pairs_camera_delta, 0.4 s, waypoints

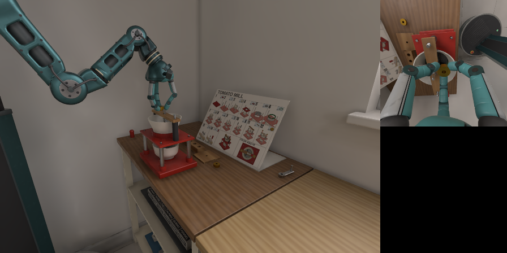R -108 -75 732, 1 95 32, -100 0 2, 20, tips 0 -18 151, 16 9 151, -17 10 152. Base. Camera 420, -1 -95 -32

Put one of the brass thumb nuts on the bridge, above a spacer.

position x=+49 y=+0 z=-17 rotation rx=-0.1 ry=-3.1 rz=-1.4 grip=-14 thumb thumb_x=+0 thumb_y=+15 thumb_z=-7 index index_x=-19 index_y=-9 index_z=-11 middle middle_x=+21 middle_y=-12 middle_z=-13
